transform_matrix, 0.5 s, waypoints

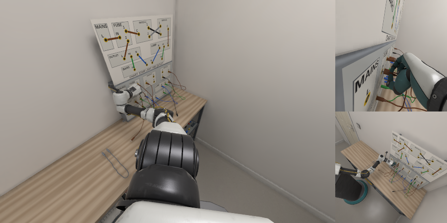R 321 -804 269, 14 -65 -74, -53 -68 50, 0, tips 17 34 107, 19 54 109, 6 45 63, -10 43 56, -22 42 51. Base. Head -84 43. Camera -2 -90 750, 8 -73 -68, -99 -11 0
matrix: 0.834 -0.533 0.142 0.321 -0.325 -0.682 -0.655 -0.804 0.445 0.501 -0.742 0.269; gripper: 0.000; thumb: 0.017 0.034 0.107; index: 0.019 0.054 0.109; middle: 0.006 0.045 0.063; ring: -0.010 0.043 0.056; little: -0.022 0.042 0.051
base: 0.000 0.000 0.000
head: -1.464 0.747

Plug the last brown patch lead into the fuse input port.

matrix: 0.835 -0.532 0.143 0.327 -0.323 -0.683 -0.655 -0.805 0.446 0.501 -0.742 0.269; thumb: 0.021 0.056 0.092; index: 0.025 0.031 0.088; ring: -0.011 0.042 0.056
head: -1.462 0.747
